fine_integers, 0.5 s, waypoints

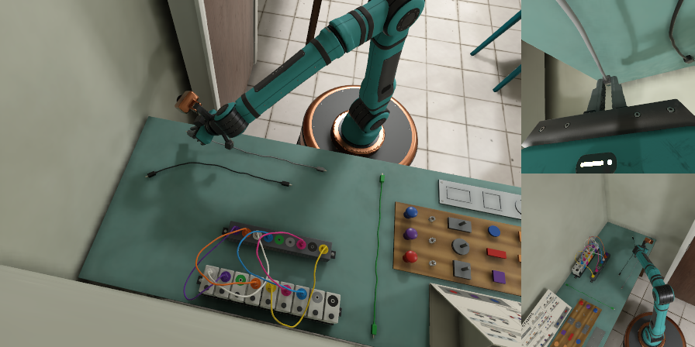R 686 -448 47, 19 -69 -70, 96 26 1, 12. Camera 1043 87 1002, -35 -23 -91, -59 81 2
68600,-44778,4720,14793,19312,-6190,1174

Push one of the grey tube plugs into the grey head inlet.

72510,-27594,7950,20997,21238,-2142,0
